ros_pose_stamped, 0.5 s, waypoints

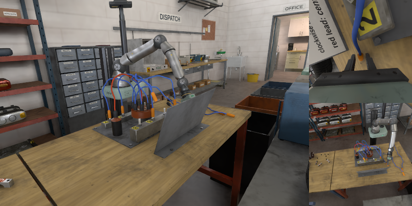R 687 59 32, 51 -23 -83, -78 27 -56, 31. Base. Camera 1258 -888 444, -66 69 -29, 73 68 -5
pose: {position: {x: 0.6866, y: 0.0587, z: 0.0317}, orientation: {x: -0.548, y: 0.784, z: -0.250, w: 0.150}}
gripper: {position: 0.0308}
base: {forward: 0.0000, left: 0.0000, turn_left: 0.000}

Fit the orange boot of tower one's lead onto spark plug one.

pose: {position: {x: 0.6867, y: 0.0584, z: 0.0312}, orientation: {x: -0.550, y: 0.783, z: -0.249, w: 0.153}}
gripper: {position: 0.0017}
base: {forward: 0.0000, left: 0.0001, turn_left: 0.000}
